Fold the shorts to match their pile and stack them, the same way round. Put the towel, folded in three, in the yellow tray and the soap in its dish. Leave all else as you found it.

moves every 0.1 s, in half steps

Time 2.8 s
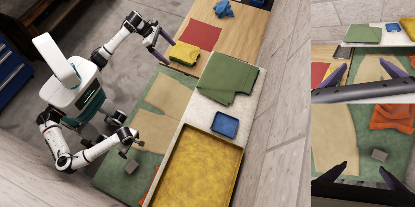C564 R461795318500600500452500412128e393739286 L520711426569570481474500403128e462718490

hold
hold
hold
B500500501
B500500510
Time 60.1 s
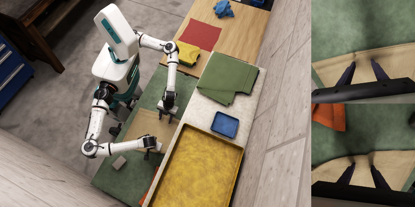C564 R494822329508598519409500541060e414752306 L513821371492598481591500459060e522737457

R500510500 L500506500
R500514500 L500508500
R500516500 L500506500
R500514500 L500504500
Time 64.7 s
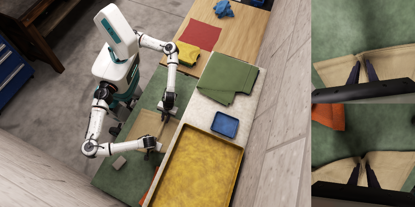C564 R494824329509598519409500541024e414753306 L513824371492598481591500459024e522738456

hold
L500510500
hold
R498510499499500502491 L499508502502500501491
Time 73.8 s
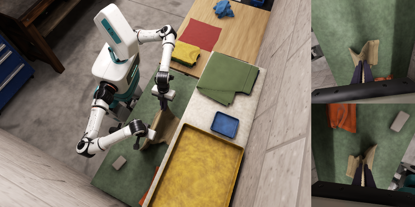C564 R490780331521597513410514541009e410748307 L510780374504597476590486458007e516714465

hold
hold
R500498500 L499498502e496492500
R500490500e497486501 L499490502e496484500
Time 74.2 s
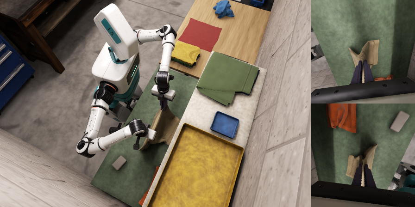C564 R490780331521597513410514541009e411748307 L510780374504597476590486459007e516713465

R500478500e497474501 L502478501e497474501
R500464500e500464500 L502466501e500464500
R500454500e502456501 L500454500e500458500
R501446498e504454500 L500446500e497454501
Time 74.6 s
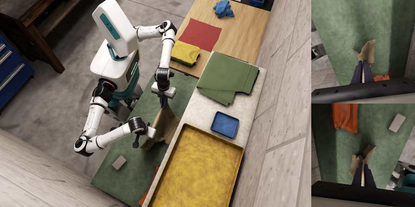C564 R490771331521597513410514541009e411740307 L510771374504597476590486459007e515706465

R501452498e502456501 L502452501e497456501
R498460499e500460500 L499458502e500460500
R498460499e500462500 L499460502e502460501
R498460499e500458500 L502460501e500458500
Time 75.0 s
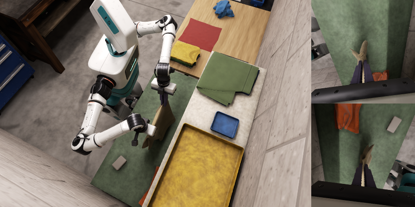C564 R490761331521597513410514541009e411731307 L510761374504597476590486458007e515697465

R500460500e500458500 L502460501e500458500
R500460500e500458500 L500458500e500458500
R501458498e500458500 L499456502e499456502
R501456498e500458500 L499456502e499458502
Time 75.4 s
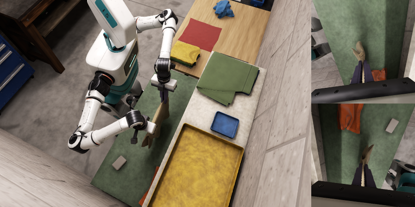C564 R490752331521597513410514541009e411722307 L510752374504597476590486458007e515687465

R500458500e500460500 L502460501e499460502
R498464499e498462499 L502464501e500462500
R498464499e498462499 L500462500e500462500
R500466500e497464501 L499466502e502462501
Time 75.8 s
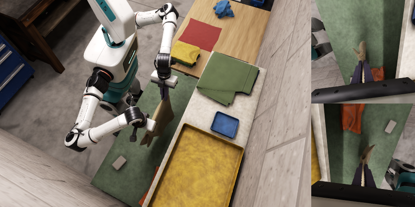C564 R490744331521597513410514541009e411713307 L510744374504597476590486459007e515679465

R500476500e496468500 L499476502e502466501
L502490501
hold
L500498500
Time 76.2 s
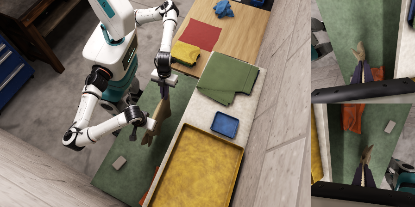C564 R490742331521597513410514541009e410709307 L510742374504597476590486459007e515675465

hold
hold
hold
hold
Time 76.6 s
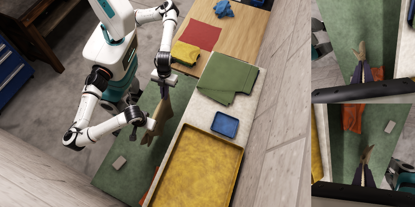C564 R490742331521597513410514541009e410709307 L510742374504597476590486459007e515675465

hold
hold
hold
hold
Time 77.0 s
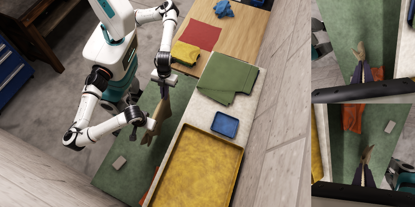C564 R490742331521597513410514541009e410709307 L510742374504597476590486459007e515675465

hold
hold
hold
hold
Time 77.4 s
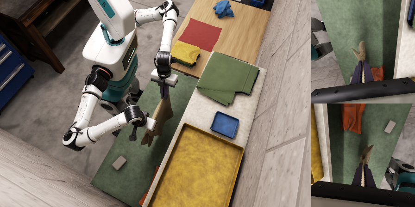C564 R490742331521597513410514541009e410709307 L510742374504597476590486459007e515675465

hold
hold
hold
hold
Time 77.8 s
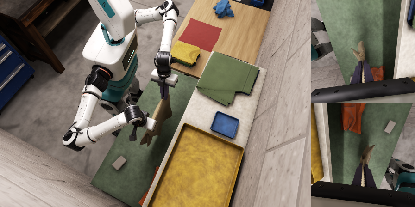C564 R490742331521597513410514541009e410709307 L510742374504597476590486459007e515675465

hold
hold
hold
hold
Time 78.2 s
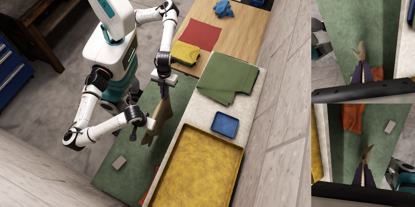C564 R490742331521597513410514541009e410709307 L510742374504597476590486459007e515675465

hold
hold
hold
hold
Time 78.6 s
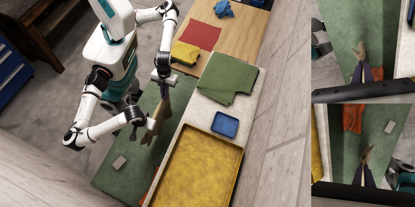C564 R490742331521597513410514541009e410709307 L510742374504597476590486459007e515675465

hold
hold
hold
hold
hold
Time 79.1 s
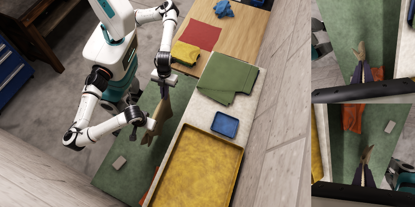C564 R490742331521597513410514541009e410709307 L510742374504597476590486459007e515675465

R501476507496500494500 L503476508496500494500
R504452512493500486500 L507452516494500487500
R503442519492502484500 L507440520492500484500
R504444517493502484500 L507442520493500484500
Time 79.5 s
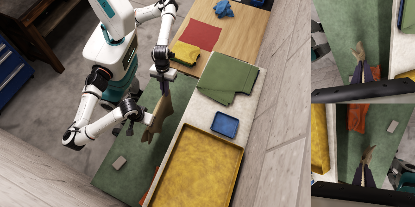C564 R491734334529595509412523541009e410708307 L511734377511595472588478459007e514669470

R507444516493500486500 L508444518493500484500
R507444516493500486500 L508444516493500484500
R506444517493502486500 L508444518493502484500
R504444517492502484500 L506444517493502484500
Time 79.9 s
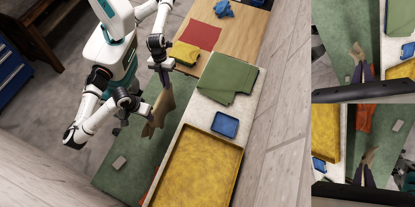C564 R492721338539592504415534540009e412704307 L513721380522592467585465460007e511663477

R504444517492500484500 L506444517493500484500
R504444517493500486500 L508442518493500486500
R506442517493502486500 L508444518493500486500
R508442518493502484500e509472504 L510444519493500484500e479474530
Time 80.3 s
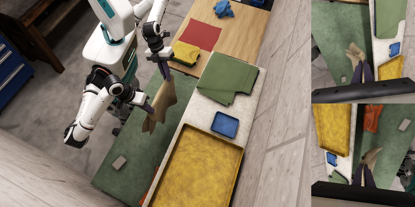C564 R493709342550587499420546538009e415700308 L514709384532587461580454462007e507658484

R515446521492500484500 L515446521493500484500e481476536
R523450524492500484500 L523450524492500482500
R529452525492500484500 L530452527492500482500
R529452525492500484500 L530452527492500484500
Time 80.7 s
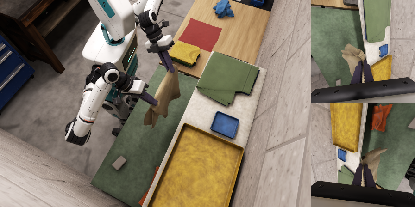C564 R498698347560580494426558535008e419694309 L519698389542580457573442465007e504654492

R529450525492500482500 L528450527492500484500
R528450527492500482500 L525450528493500484500
R526450526492500484500 L525450528493500484500
R526450526492502484500 L528452527492500482500
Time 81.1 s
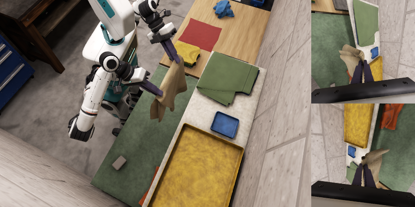C564 R504687353569571490434568531008e425687312 L524687395551571452566432468007e503653500

R526452526492502484500e516468515 L528452527492498482500
R526452526492500482500 L527450528492498484500
R526450526492500482500 L525450528492500484500
R528450527492500484500 L527450528492500482500e489498537
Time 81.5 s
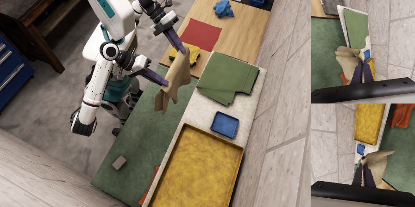C564 R510677358578561486444578527008e429680315 L530677401559561448557422473007e502653508

R528450527492500484500 L527450528492500482500e488498536
R523454522492500484500 L524454525492500484500
R514470514494500489500 L516472515
L507490505
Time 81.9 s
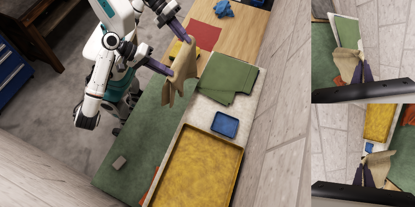C564 R515668364584552483452585523006e433675319 L535668406565552445548415477007e500653515

hold
hold
hold
R500500500
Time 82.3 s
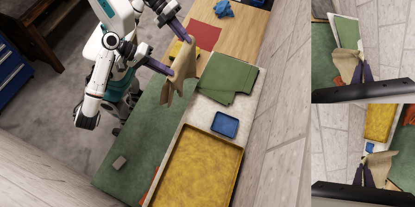C564 R515667363584552483452585523006e432675319 L535668406565552445548415477007e500653515

hold
hold
hold
L499498502
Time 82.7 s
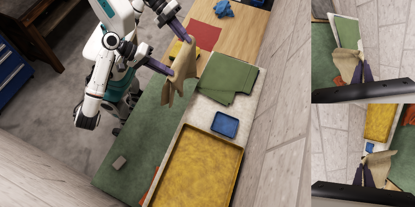C564 R515668363584552483452585523006e433675319 L535668406565552445548415477007e500653515

hold
hold
hold
hold
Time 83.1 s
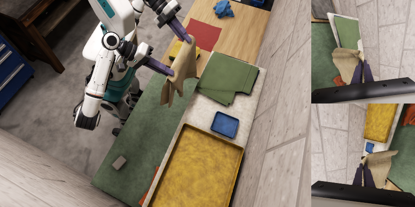C564 R515668363584552483452585523006e433675319 L535668406565552445548415477007e500653515

hold
hold
hold
hold
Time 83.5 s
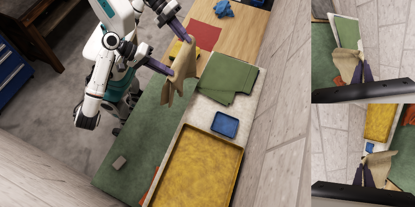C564 R515668363584552483452585523006e432675319 L535668406565552445548415477007e500653515

hold
hold
hold
hold
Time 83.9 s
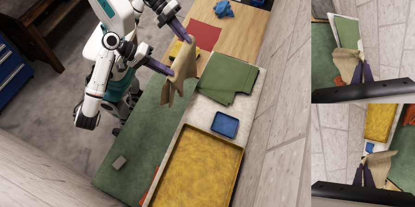C564 R515668363584552483452585523006e432675319 L535668406565552445548415477007e500653515

hold
hold
hold
hold
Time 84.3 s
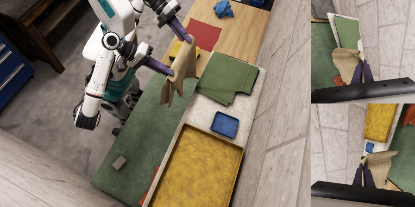C564 R515668363584552483452585523006e432675319 L535668406565552445548415477007e500653515

hold
hold
hold
hold
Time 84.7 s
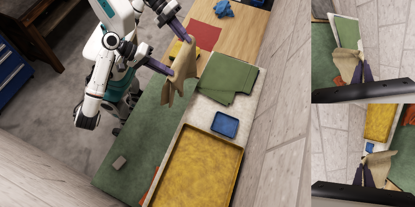C564 R515668363584552483452585523006e433675319 L535668406565552445548415477007e500653515

hold
hold
hold
hold
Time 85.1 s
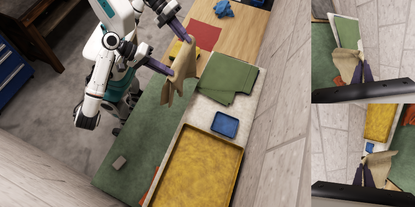C564 R515668363584552483452585523006e432675319 L535668406565552445548415477007e500653515

hold
hold
hold
R523494513498500495500 L524494514496498494500
R547490528496500490500 L549490528494498489500
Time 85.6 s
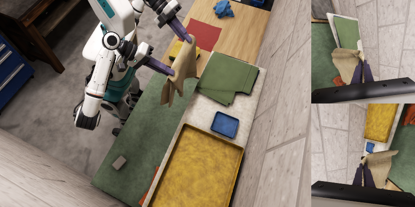C564 R517667364585550483454586522006e434674319 L537667407566551445547414478007e501654516

R559490535494502487500 L560490537494500487500
R559490535494502487500 L558488537494500487500
R556488531494500487500 L556486533494500487500
R554486531494500487500 L554488533494500487500
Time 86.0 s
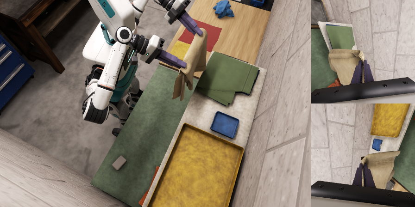C564 R529665372589542480461590519006e442671324 L550665414571542443539410481007e504659524

R556488533494500487500e531482525 L556488533494500487500
R556488533494500487500 L557488534494500489500
R556488533494500487500 L555486535494498489500
R557490530494500487500 L556488531494498487500e503524529
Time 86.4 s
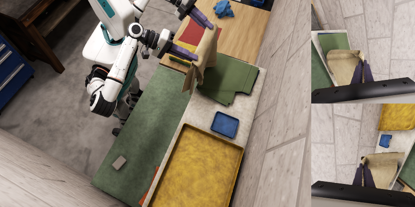C564 R542662379592533479469594515006e450667330 L562662422574533441531406485007e507666532

R556492516494500489500 L558492517494500487500e506520517
R555496503496502490500 L557496504496500490500
R554498494497502490500 L556500495495500491500
R555500492495502491500 L556500495495502491500
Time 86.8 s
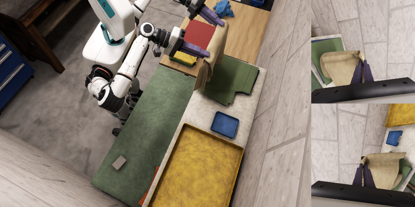C564 R554662381594526477476596512006e457668334 L575662423576526440524403489007e510670533

R556498495495502491500 L557500497495502491500
R555498497496502490500 L559498498495500491500
R554500496496502490500 L558498495496500490500
R554500494496500490500 L556498495496502490500e515512491
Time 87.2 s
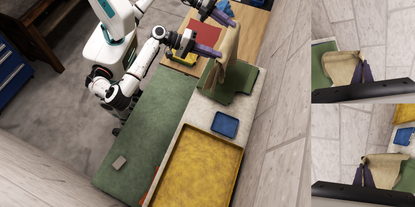C564 R566662381595519475482598509006e463670337 L588662423577519439517402491007e514674531

R556498495495500491500 L555498497495502491500e515510491
R554498496495502491500 L557498497495502491500e518514488
R554498496496502490500 L557498497495500491500e519516486
R554500494497502490500 L556498495495500491500e518514483
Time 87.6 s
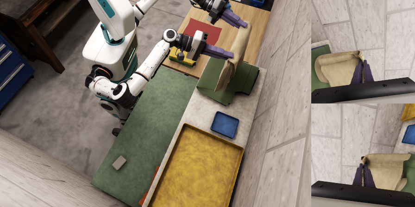C564 R579662380596512474489599506006e469672341 L601662422577513437512401494007e518676529

R551500486499502493500 L550498488497502492500
R544500481498502495500 L545500484496500494500
R541500478498500495500 L545500479498500495500
R542500476498500495500 L545500479498500495500
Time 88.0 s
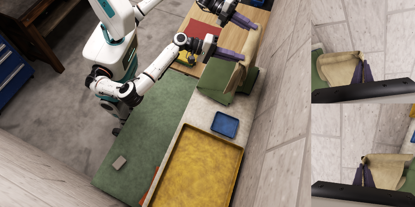C564 R589662377596508473493600505006e473675343 L612662418577508436507400496007e522678522

R544502477 L545500479497500497500
R543502479497502497500 L545500479497500497500
R543500479498502495500 L545500479498500495500
R543500479 L545500479498500495500
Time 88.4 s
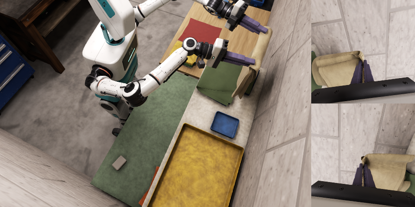C564 R599662372596506472495600503006e477678346 L622663413576506436505400497007e526680514

R543502479497500497500 L545500479497500497500
R541502480498500495500 L544500481497500497500
R531502482 L534502486
R522502487 L523502490499500497500
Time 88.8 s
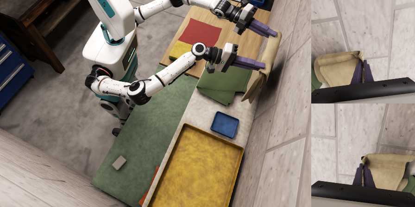C564 R608663368596504472497600502006e481681349 L631664409576504435503400498007e529683504

R516502492 L520500493
R516504492 L520502493
R520506489 L521504491
R519504490 L521506491
